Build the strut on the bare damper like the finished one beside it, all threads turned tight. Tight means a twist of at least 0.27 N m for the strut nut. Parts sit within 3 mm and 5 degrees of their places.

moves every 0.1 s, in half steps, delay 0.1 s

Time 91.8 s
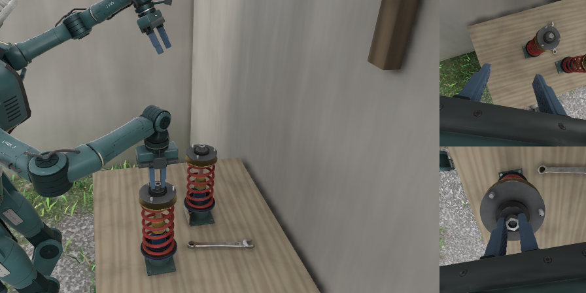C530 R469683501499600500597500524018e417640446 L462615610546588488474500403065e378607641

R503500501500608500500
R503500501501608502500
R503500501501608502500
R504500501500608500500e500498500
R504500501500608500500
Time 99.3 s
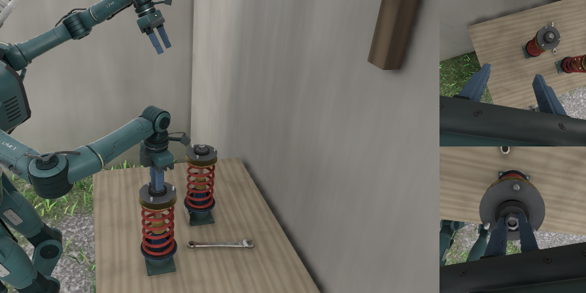C530 R468684501499600500552500414018e417641447 L462615610546588488474500403065e378607640

R507498502500606500500
R506498500500606500500
R506498500499606498500
R506498500499606498500e499494498
R506498498499606498500
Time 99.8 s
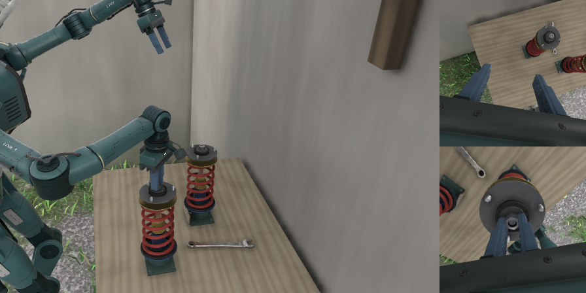C530 R468684501499600500456500410018e417643447 L462615610546588488474500403065e378607640

R506498498500606500500
R506498498500606500500
R506498498500606500500
R505498496500606500500
R503498497498598501500
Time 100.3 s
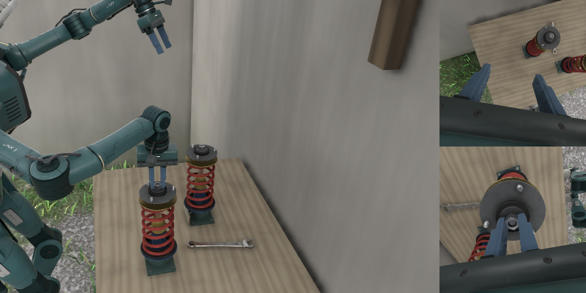C530 R468684502499600501401499490018e417643447 L462615610545588488474500403065e378607640

R503498497498560501500
R503498497500522500500
hold
hold
R501498497500498500511
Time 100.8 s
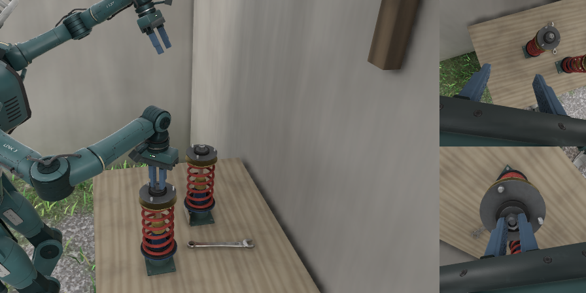C530 R469684502500600501407499537018e417643447 L462615610545588488474500403065e378607640

hold
hold
hold
R500498500500492500500
R500500500500456500500
